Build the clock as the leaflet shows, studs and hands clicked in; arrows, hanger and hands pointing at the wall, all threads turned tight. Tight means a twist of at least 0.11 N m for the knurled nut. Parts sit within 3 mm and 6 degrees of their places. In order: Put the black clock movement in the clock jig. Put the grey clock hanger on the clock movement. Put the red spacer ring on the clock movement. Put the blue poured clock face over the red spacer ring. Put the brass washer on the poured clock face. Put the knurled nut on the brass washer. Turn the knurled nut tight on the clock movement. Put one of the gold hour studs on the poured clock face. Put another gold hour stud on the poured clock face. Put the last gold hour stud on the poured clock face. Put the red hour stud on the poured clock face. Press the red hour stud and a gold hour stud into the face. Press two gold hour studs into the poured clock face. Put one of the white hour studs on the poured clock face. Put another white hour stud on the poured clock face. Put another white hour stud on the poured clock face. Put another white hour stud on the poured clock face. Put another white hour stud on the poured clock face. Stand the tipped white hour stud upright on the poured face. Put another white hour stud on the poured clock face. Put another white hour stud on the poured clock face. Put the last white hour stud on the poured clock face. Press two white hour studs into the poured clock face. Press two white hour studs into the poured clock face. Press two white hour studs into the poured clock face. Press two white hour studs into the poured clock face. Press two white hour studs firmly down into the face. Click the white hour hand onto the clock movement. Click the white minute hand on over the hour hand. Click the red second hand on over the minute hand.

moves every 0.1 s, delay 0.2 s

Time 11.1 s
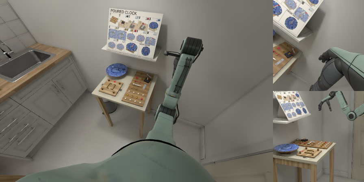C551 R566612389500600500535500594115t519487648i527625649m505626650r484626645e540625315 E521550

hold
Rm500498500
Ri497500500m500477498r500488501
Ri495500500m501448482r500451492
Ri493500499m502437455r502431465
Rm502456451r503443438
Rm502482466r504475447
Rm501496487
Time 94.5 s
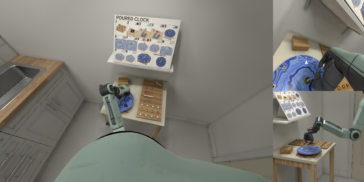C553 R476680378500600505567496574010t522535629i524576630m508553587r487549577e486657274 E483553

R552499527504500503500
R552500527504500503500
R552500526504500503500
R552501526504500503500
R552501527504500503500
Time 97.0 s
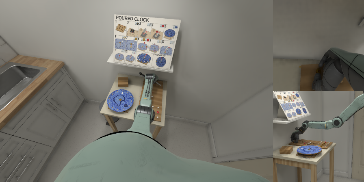C553 R533700433482596521567496575014t522533628i523579630m508553589r487548579e512635312 E483553

hold
Rt499501500i500499500
Rt500504500i501495500
hold
Rt500504500i501495500
Ri500495500
Ri500495500
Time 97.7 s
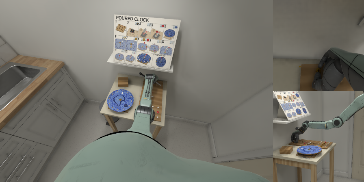C553 R533700433482596521567496574009t523536628i524576630m508553589r487548579e512635312 E483553

Rt499502501i500495500
Rt499499500i500499499
Rt500501499i501498498m500500497r500500497
Rm500500496r500500496
Rt500503499i500497499
R500499500i500497499m500500496r500500497
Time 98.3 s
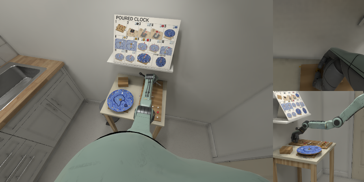C553 R534700433482596521567496574005t523537628i524571630m508553589r487548579e512635312 E483553

R498496499500499500500m500500496r500500497
R491490493500493500500m500500496r500500497
R482485486500486500500t500502500i500498500m500500497r500501498
R475480479500481500500m500500499
R471476475500477500500i500497499
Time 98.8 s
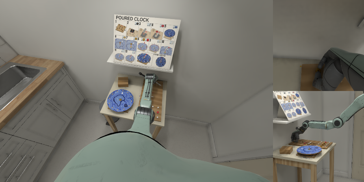C553 R532698432481596520563496577005t523538628i524571630m508553582r487548573e511637309 E483553

R466476472500473501500t500503499
R462479470500471501500m500500499r500501499
R460484468500469501500i501496498m500500498r500501498
R459489468499468501500t501504498m500501497r500501497
R460494468499468501500m500501497
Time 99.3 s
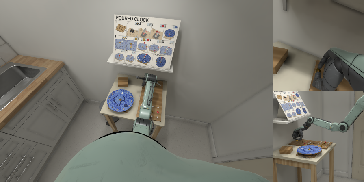C553 R515687417475596511524495597004t522538628i524570631m508553581r487550572e510647297 E483553

R459497468499469501500t501505498i501495498r500501498
R459500468499469501500t500505498m500500498
R459500468499468501500
R459499468499468501500
R457499467499469501500
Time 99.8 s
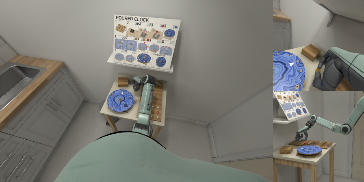C553 R493684398474596495467496594005t523538628i525570631m508554577r487551568e508650292 E483553

R459500468499470501500
R462500470498472501500
R470500477498478501500
R481500485499486501500
R490499493500492501500
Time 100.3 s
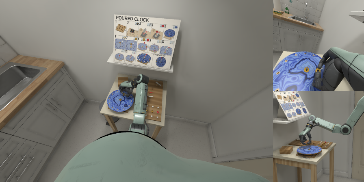C553 R472684380481596481421496561005t523538628i525570631m508554576r487551568e503650292 E483553

R496499497
Rt500503499i500497498m500500502r500500501
R500500500499500500500m500499504r500499503
Rm500499504
Rm500499503r500499503
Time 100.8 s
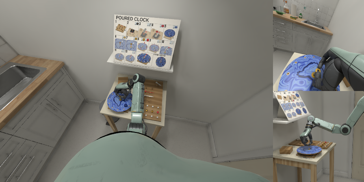C553 R466684375483596478413496550005t523538628i524570631m508554576r487551568e501650293 E483553

R499502498
R498505496
R497506496
R498506498
R500506499m500500501r500500501
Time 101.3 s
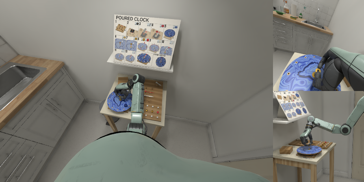C553 R466685374483596477413496550004t523538629i524570631m508552581r487550572e501650293 E483553

R500507500
R500506500
R500506500
R500506500
R500506500
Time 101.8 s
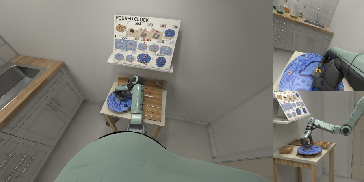C553 R466688374483596477413496550004t523538629i524570631m508552581r487550573e501651292 E483553

R500504500
Ri500498499m500500501
Ri500497499
Rt500504499m500500499r500500499
Ri500496499m500501498r500500498
R500501499500509500500t501506498i501494498m500500497r500501497
R501502499500522500500t500507497m500500497r500501497
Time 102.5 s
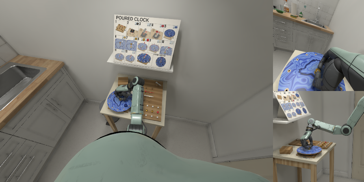C553 R466690374483596478413496550004t523538628i524570631m508552582r487550573e501651291 E483553

R502502498500531500500t501507497i501494497m500500497r500501497
R502502497500536500500m500501497
R501502497500537500500
R501502498500535500500
R500502498500533500500
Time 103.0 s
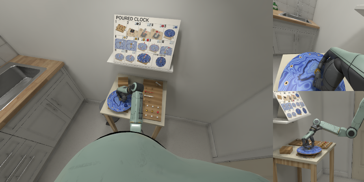C553 R466690374475596486441496581004t522538628i524570631m508553577r487551568e500657277 E483553

R500502498500532499500
R500501498500531499500
R500501498501530500500
R499502498501529500500
R499502498500529500500
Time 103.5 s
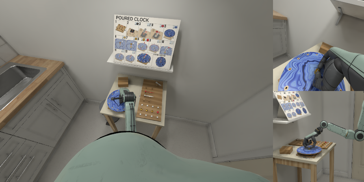C553 R466690374472596503499497600004t522538628i524570631m508554576r487551568e497662260 E483553

R499501498500530500500
R498501498500531500500
R498501498500531500500
R498502499499532500500
R498502499499534499500
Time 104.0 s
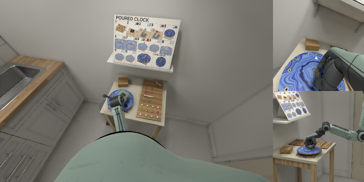C553 R467690373478596518553496585004t522538628i524570631m508554576r487551568e494662257 E483553

R497501499499536499500
R497501499500533500500
R498501500500527500500
R498501500499516500500
hold
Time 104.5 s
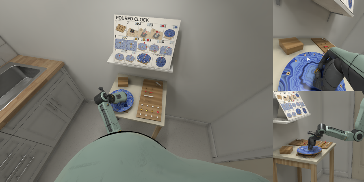C553 R467690373492596528592496538004t522538628i524570631m508554576r487551568e485659269 E483553

hold
Rt502505498i501495498r500500499
Rt500502499i500498499
Rt500499500i500501500r500500501
Rr500500501
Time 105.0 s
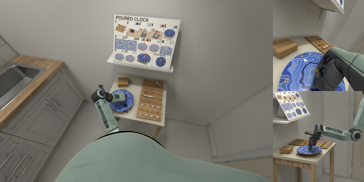C553 R466690373496596528597497525004t522538628i524570631m508554576r487551568e482657273 E483553

Rt500498500i500501500
Rt500498500i500501500
Rt500497500i500503500
Rt500496500i499505500
Rt500498500m500500501r500499501
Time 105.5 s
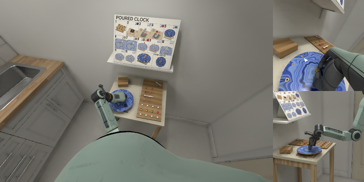C553 R466690373496596528597497525007t522537628i524572631m508554576r487551568e482657273 E483553

Rt500500501i499503500m500499506r500498505
R500500500499499499500m500498509r500499506
R501500502489492495500t500501500m500499509r500499507
R501499504480483492500m500500507r500499506
R500499504483473492500
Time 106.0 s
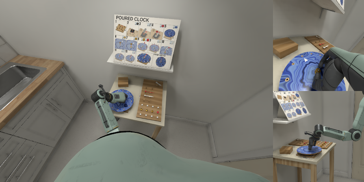C553 R466690373497596527597496525011t522535629i523577631m508552582r487550573e482657273 E483553

R500501502490465494500r500499502
R501501500496461497500r500500501
R501499500499462499500m500500501r500500501
R501499501500463500500
R500500502501464501500
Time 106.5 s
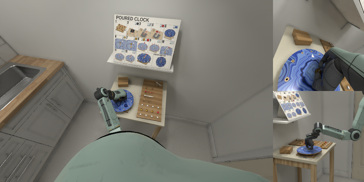C553 R467691373504600503569495572011t522535629i523578631m508552589r487548579e484658272 E483553

R500501501501466501500
R500500500501467501500
R500499500501468501500
R500500501500469501500
R499500501500469501500
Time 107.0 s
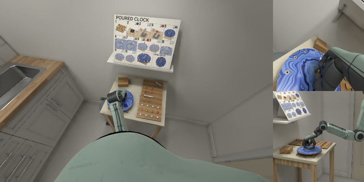C553 R467691374501600504509496599011t522535629i523578631m508552590r487548580e493661263 E483553

R499500501500468501500
R499500501500468501500
R500500501500467501500
R500499500500466501500
R499500500500465500500
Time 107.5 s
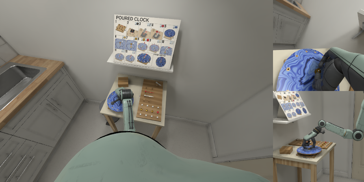C553 R466691374498600504451495587011t522535629i523578631m508552590r487548580e496660266 E483553

R498500501499462500500
R499500500499460500500
R499500500499462500500
R499502500499466500500
R499502499499474500500
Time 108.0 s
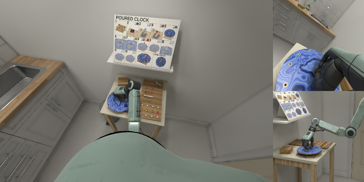C553 R465691374496600502406495535011t522535629i523578631m508552590r487548580e499655284 E483553

hold
R500500500499497500500
hold
R500499500
Rt500503500i500496500
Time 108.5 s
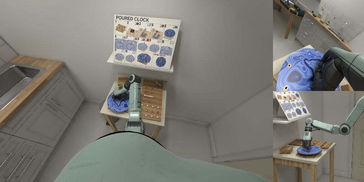C553 R465691374495600500400495498011t522535629i523578631m508552590r487548580e499649295 E483553

Rt500505500i501495500
Rt500499500i501495500
Ri501494500
Ri500497500
Rt500503499i500499499m500500499
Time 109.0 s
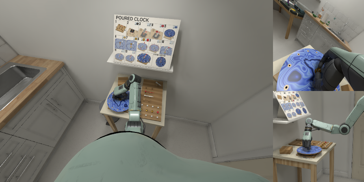C553 R465691374495600500400495498008t522535629i524572631m508552590r487548580e499648295 E483553

Rt501506498i501498497m500500497r500500497
Rt501508497i501495497m500499496r500500496
R500500500500507500500t501506498m500500496
R500500500500521500500t501506498i501494498m500500496r500500497
R501501500501532500500m500500496r500500497
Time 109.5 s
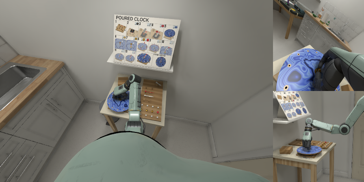C553 R465691374495600500400495499005t522537628i524571630m508552586r487548576e499648295 E483553

R501500499501538500500t501507498m500500496r500500497
R501500499500540500500m500500496r500501497
R501501500500538500500m500500496r500501497
R500501500501536500500
R500501499501535500500m500501498r500501497
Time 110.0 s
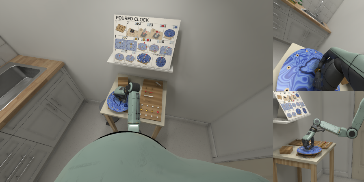C553 R466691374496600502420496559004t522538628i525571630m508552579r487549572e498657278 E483553

R500501499501534499500
R500501499500532499500
R500501500500531500500m500501499r500502499
R500501500500532500500
R500501499500532499500
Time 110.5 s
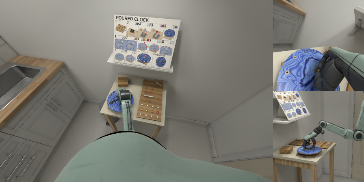C553 R467691374498600504471495596005t522538628i525571631m508553577r487550568e496661264 E483553

R499501499500531499500
R499501499500531499500
R499501499500533499500
R499501499500535499500
R499501499499536499500
